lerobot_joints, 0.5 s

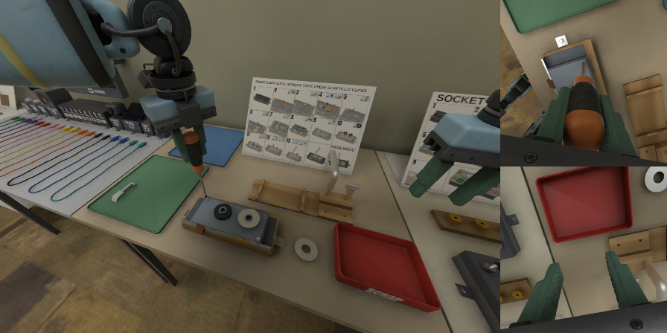R joints 137 68 -73 122 -68 112 -100, 387 -324 209, 0 0 -100, 35 94 0, 46. L joints 153 24 -103 88 -63 91 100, 522 101 210, 1 0 -100, 61 -79 1, 29. Torso joints 330. Base. Camera 223 -5 419, 76 -4 -65, -5 -100 0
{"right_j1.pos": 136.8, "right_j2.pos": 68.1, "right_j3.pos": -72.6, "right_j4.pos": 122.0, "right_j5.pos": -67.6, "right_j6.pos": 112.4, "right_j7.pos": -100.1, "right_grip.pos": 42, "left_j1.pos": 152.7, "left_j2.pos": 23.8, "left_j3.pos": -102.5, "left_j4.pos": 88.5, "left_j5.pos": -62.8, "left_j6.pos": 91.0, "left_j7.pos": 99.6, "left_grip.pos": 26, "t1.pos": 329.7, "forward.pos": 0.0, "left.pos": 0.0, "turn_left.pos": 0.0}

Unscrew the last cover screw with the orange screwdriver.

{"right_j1.pos": 136.7, "right_j2.pos": 68.1, "right_j3.pos": -72.6, "right_j4.pos": 122.1, "right_j5.pos": -67.6, "right_j6.pos": 112.3, "right_j7.pos": -100.1, "right_grip.pos": 43, "left_j1.pos": 150.0, "left_j2.pos": 24.0, "left_j3.pos": -97.8, "left_j4.pos": 87.7, "left_j5.pos": -65.5, "left_j6.pos": 94.6, "left_j7.pos": 62.4, "left_grip.pos": 0, "t1.pos": 329.9, "forward.pos": -0.1, "left.pos": 0.2, "turn_left.pos": 0.0}
